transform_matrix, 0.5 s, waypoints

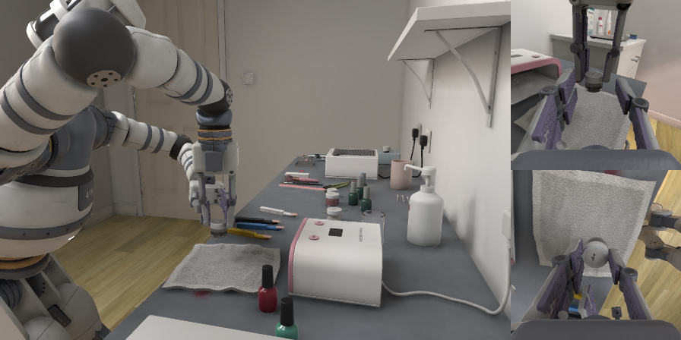R 382 -137 857, 0 0 -100, -100 7 0, 32. L 369 -66 854, 16 -99 0, -98 -16 10, 50. Camera 408 -841 1096, 7 98 -21, 100 -7 -2
right matrix: -0.069 -0.998 0.003 0.382 -0.998 0.069 -0.001 -0.137 0.000 -0.003 -1.000 0.857; gripper: 0.032
left matrix: 0.094 -0.982 0.163 0.369 0.017 -0.162 -0.987 -0.066 0.995 0.096 0.001 0.854; gripper: 0.050

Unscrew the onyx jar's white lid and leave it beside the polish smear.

right matrix: -0.070 -0.998 -0.001 0.383 -0.998 0.070 -0.003 -0.137 0.003 0.001 -1.000 0.895; gripper: 0.022
left matrix: 0.095 -0.982 0.164 0.378 0.016 -0.164 -0.986 -0.119 0.995 0.096 0.000 0.854
